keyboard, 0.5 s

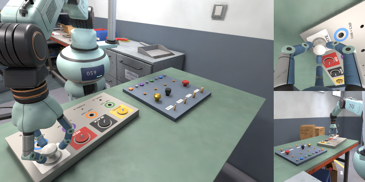R -206 317 269, 0 100 -1, 6 1 100, 41, tips 0 -29 146, 25 15 146, -25 14 146. Base. Camera 383, 2 47 88, 100 -4 0

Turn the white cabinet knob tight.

> x28 thumb 0 24 -9 index -28 -17 -15 middle 28 -16 -15
